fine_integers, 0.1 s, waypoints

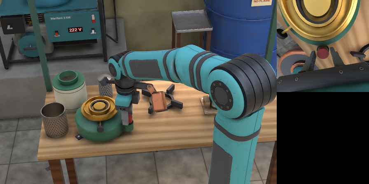R 543 58 787, 0 0 -100, 76 -65 0, 44. Camera -519 509 1799, 71 -34 -62, -45 -89 -4
54321,5754,78703,-28512,-13109,5,4355

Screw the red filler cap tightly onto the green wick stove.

54305,5728,78774,-27321,-15487,29,4355
